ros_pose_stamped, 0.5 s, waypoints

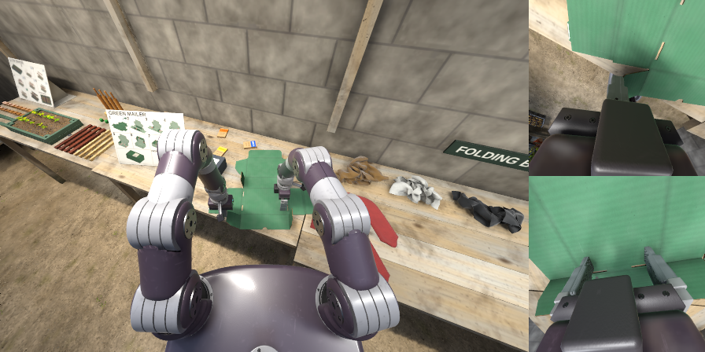R 516 -89 835, 0 0 -100, 100 0 0, 94. L 418 181 875, 1 1 -100, 0 -100 -1, 0. Base. Head 0 51. Camera 14 2 1652, 62 0 -78, 0 -100 0
right_pose: {position: {x: 0.5159, y: -0.0885, z: 0.8348}, orientation: {x: 0.709, y: 0.705, z: 0.000, w: 0.000}}
right_gripper: {position: 0.0938}
left_pose: {position: {x: 0.4180, y: 0.1807, z: 0.8751}, orientation: {x: -1.000, y: -0.001, z: -0.004, w: 0.004}}
left_gripper: {position: 0.0000}
base: {forward: 0.0000, left: 0.0000, turn_left: 0.000}
head: {pan: 0.001, tilt: 0.899}

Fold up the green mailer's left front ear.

right_pose: {position: {x: 0.5156, y: -0.0883, z: 0.8248}, orientation: {x: 0.706, y: 0.708, z: 0.002, w: 0.003}}
right_gripper: {position: 0.0936}
left_pose: {position: {x: 0.4181, y: 0.1307, z: 0.8951}, orientation: {x: -1.000, y: 0.000, z: -0.007, w: -0.001}}
base: {forward: 0.0000, left: -0.0001, turn_left: 0.000}
head: {pan: -0.001, tilt: 0.899}
